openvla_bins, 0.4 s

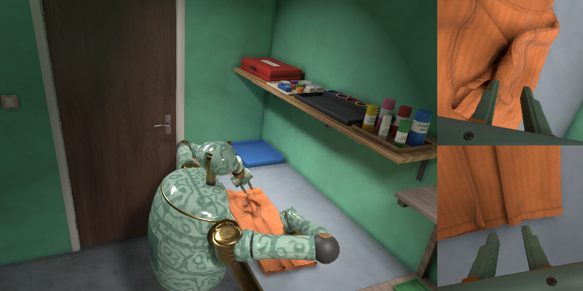R 328 476 1453, 17 86 48, 92 -31 24, 32. L 166 249 1884, 41 74 54, 84 -53 9, 30. Base. Camera 1107, 5 -91 -42

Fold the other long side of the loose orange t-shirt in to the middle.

128 127 128 128 128 129 74 129 127 127 127 127 131 70 128 128 128
